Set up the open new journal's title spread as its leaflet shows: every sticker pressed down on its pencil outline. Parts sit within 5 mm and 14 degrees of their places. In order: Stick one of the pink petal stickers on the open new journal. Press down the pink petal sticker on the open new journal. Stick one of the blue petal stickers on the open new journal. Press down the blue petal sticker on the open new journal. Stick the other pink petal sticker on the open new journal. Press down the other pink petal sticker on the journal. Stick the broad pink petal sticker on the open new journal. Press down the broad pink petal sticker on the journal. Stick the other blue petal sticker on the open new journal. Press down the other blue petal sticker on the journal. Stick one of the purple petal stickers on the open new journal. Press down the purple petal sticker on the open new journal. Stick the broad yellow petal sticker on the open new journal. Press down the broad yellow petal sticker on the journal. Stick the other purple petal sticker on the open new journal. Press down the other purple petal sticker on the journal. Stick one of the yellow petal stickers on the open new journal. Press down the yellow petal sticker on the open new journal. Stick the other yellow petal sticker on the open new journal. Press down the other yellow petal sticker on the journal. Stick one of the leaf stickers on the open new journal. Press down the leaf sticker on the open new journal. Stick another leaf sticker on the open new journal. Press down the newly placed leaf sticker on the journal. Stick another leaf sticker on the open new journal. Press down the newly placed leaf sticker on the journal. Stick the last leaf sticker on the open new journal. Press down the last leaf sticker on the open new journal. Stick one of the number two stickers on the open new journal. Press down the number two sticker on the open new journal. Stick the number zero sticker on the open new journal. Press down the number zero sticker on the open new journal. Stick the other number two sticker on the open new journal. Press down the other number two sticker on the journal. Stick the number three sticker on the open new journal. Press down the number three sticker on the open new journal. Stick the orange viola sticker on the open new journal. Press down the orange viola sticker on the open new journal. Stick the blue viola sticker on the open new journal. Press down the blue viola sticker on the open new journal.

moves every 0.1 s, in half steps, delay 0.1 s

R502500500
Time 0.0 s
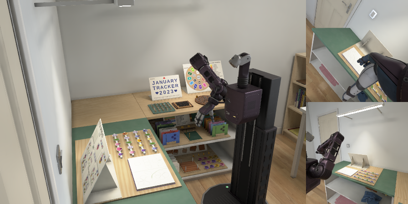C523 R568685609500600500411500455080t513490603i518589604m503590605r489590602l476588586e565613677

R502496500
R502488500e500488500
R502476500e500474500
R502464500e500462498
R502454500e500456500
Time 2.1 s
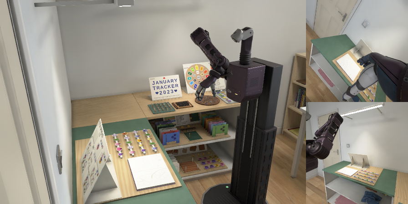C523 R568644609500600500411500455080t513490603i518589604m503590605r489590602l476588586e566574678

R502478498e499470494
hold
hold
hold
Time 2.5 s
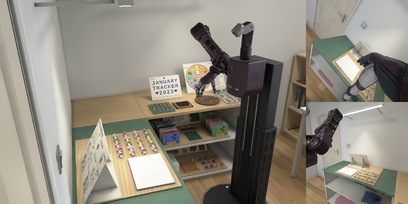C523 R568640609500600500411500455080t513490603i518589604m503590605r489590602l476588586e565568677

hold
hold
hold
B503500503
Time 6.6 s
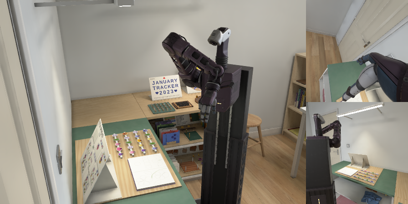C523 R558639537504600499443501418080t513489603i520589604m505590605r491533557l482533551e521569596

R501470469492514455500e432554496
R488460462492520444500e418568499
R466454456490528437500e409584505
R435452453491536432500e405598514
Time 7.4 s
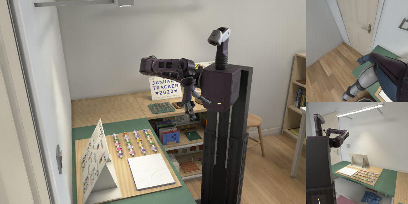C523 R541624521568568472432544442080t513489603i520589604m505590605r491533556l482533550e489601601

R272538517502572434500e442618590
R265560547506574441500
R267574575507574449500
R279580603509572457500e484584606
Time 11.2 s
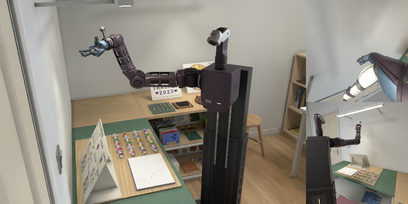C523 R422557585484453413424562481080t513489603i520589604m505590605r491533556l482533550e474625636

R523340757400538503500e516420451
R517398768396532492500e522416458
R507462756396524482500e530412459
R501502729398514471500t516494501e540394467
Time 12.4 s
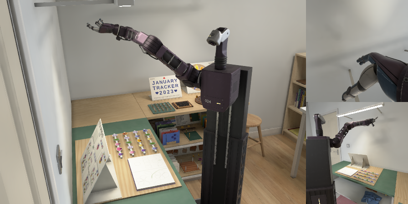C523 R411552672423450538447519418080t513489603i520589604m505590605r491533556l482533550e498573620

R512510387485456477500e560448520
R518500396490460482500e553458519
R523494409495466487500e545466519
R525490427498472490500e536476517
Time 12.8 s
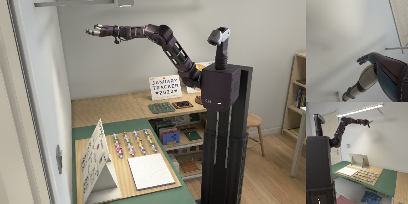C523 R412556649407467518476514404080t513489603i520589604m505590605r491533556l482533550e511562622

R521490446499480494500e525484513
R515492466499488496500e514492509
R507496484500494498500
hold
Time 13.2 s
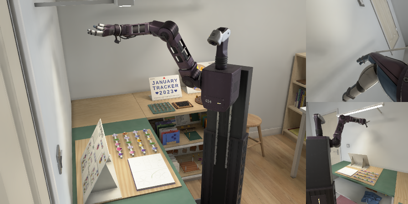C523 R416555637404471505491513401080t513489603i520589604m505590605r491533556l482533550e518558624

hold
hold
hold
hold
R501506504500500498500
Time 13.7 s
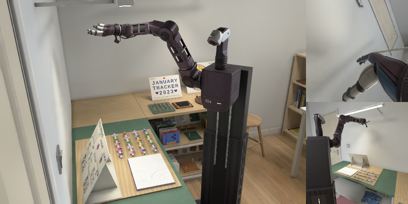C523 R416554637404472504492513401080t513489603i520589604m505590605r491533556l482533550e518558625

R489534517494504491500
R474584540485510479500e472508522
R458644562477518462500e456516540
R458706581470524445500e442526555
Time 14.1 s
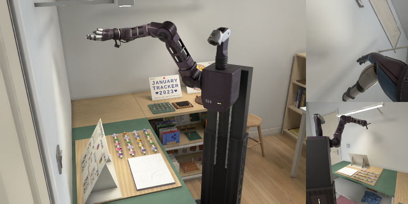C523 R412566642402482510489507401080t513489603i520589604m505590605r491533556l482533550e515559626

R473764584462528430500e430540566
R505810571458530419500e424554576
R549834545454530412500e424568582
R597838512455528405500e428580585
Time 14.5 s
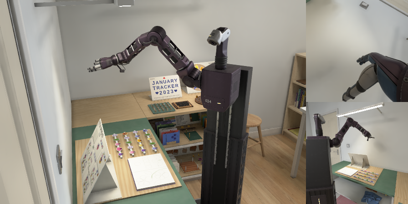C523 R409623658410534526469491405080t513489603i520589604m505590605r491533556l482533550e502566639

R640818478456524401500e434588584
R672778444456518403500e446594581
R686720423460512410500e458592572
R687668410464506420500e469588564
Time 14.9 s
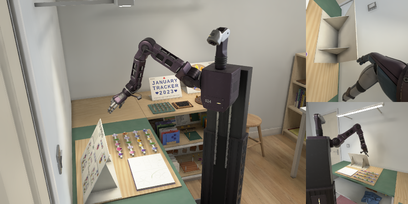C523 R439687652456588517447490416080t513489603i520589604m505590605r491533556l482533550e489583656

R667614413469502433500
R633572424474498448500
R592540445482498465500
R550518469491498479500
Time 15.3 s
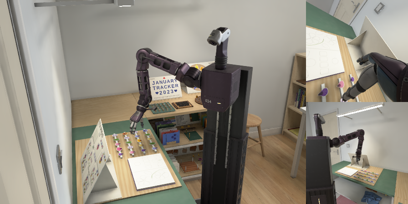C523 R471709635498600498443497418080t513489603i520589604m505590605r491533556l482533550e484599666

hold
hold
hold
hold
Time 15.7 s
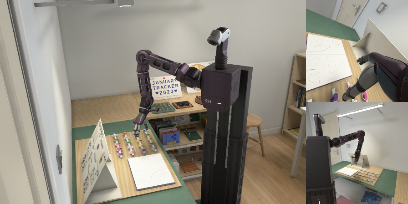C523 R475710632504600496444499417080t513489603i520589604m505590605r491533556l482533550e484602668

hold
hold
hold
R500500498
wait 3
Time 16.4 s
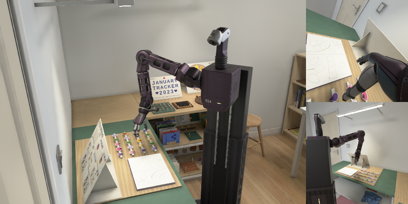C523 R475710633504600496444499417080t513489603i520589604m505590605r491533556l482533550e484602668

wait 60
R504498499500502500500t500502501i500499501m500499500
R505498503500508500500t500517502i500485501m500488500
R506500511500516500500i500486501
R505512521500524500500i500489500m500488500
R499528531500530500500t500500499i500503500m500499500
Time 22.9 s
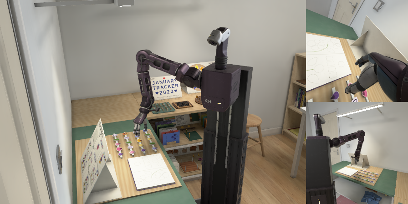C523 R476710634503600496438499422061t513504605i520575606m505579605r491533556l482533550e484602668

R489546533500534500500t500511499i500495500m500492499r500501499l500500499
R480562529500536502500t500502500i500496500m500495500r500501500
R473572518500536502500t500502500i500498499
R469576509500538500500t500502500i500501500m500498500l501500500
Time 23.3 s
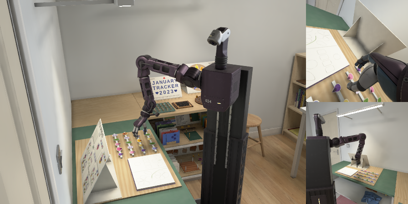C523 R473721640502600495421498439050t513510605i520572606m505572605r491534555l482533550e483611672

R469572499500538500500t500498500i500499500m500499500
R469566490500536502500
R475556487500530502500
R479544486500526502500m500501500
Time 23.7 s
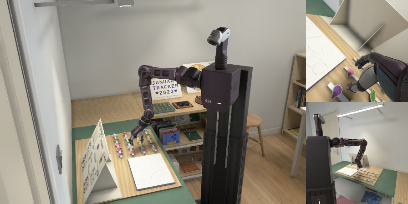C523 R466735640501600494408498461051t513508605i520572606m505571605r491534556l482533550e485629679

R487528488500518500500
R492518490500512500500
R497510495
R499506496500504502500
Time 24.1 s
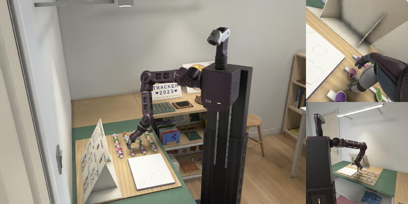C523 R463741639500600494404498472052t513507605i520572606m505572605r491534556l482533550e488640682

hold
hold
R500498498
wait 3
R485506497
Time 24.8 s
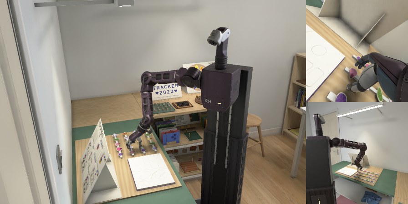C523 R463742638499600494404498473052t513507605i520572606m505572605r491534556l482533550e489641682

R471514496500498500500
R476528495
R491538496
R500536498502500500500
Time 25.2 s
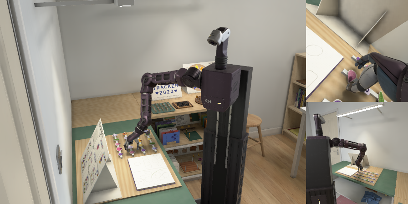C523 R459744638499600494404498473052t513507605i520572606m505572605r491534556l482533550e490645682

R502522500
R502514500500500500500
R502510500
hold
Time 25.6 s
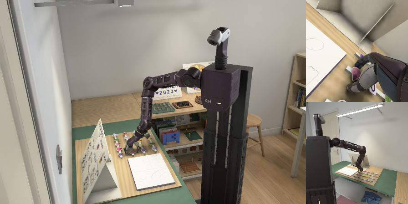C523 R458750638500600494404498472052t512507605i520572606m505572605r491534556l482533550e492651682

hold
R502498500
R502492500
R500488498
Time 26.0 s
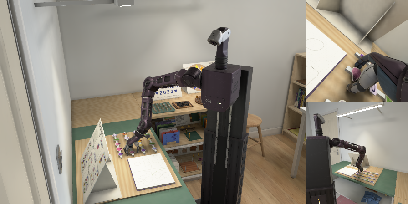C523 R459750638500600494404499472052t512507605i520572606m505572605r491534556l482533550e492650682

R502490498
hold
hold
hold
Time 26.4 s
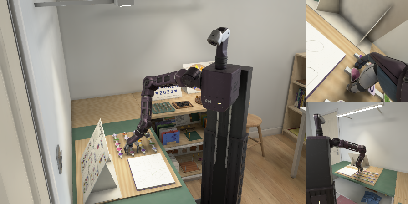C523 R459749638500600494404498473052t513507605i520572606m505572605r491534556l482533550e491649682

R500498500t500511500i500490500m500489500
R500498500t500503500i500499500m500498500r500500499
Rt500503500i500497500m500497500r500499500
Rt500504500i500495500m500495500
Rt500504500i500495500m500495500
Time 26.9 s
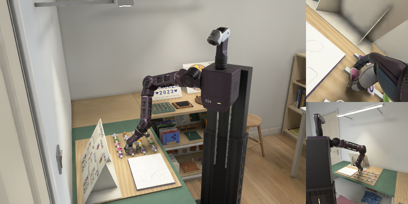C523 R458749638500600494404498473043t512511605i520568606m505568605r491534555l482533550e491649682

Ri500495500m500495500
Rm500499500
Rt500503499i500498499r500501499l500500499
Rt500504499i500497499m500498499r500500498
Rl500500498
Rr500500498
R500498498m500499500l500501499
R500494498
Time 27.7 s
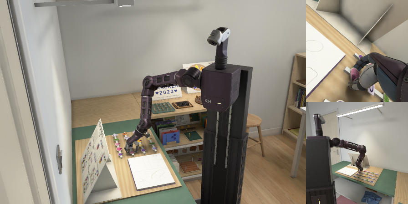C523 R458749638500600494404498473035t512514604i520562605m505562605r492533554l482533548e491649682

R500488500
R502482500
R503478497
R502472498
